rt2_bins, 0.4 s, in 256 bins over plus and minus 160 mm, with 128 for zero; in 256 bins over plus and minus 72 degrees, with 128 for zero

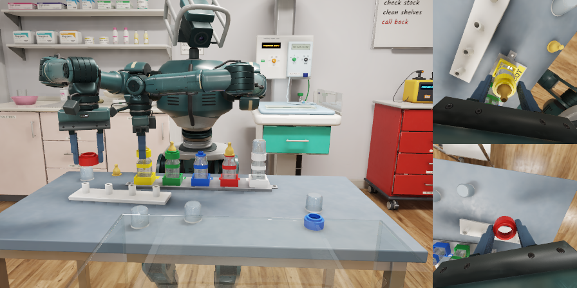R 543 -199 149, 1 0 -100, 36 -93 0, 44. L 324 -129 108, 0 1 -100, -97 -25 0, 54. Base. Camera 1267 150 354, -97 -5 -22, -5 100 1

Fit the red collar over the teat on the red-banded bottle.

0 128 128 128 128 128 128 176 127 129 128 128 128 182 130 128 128 128
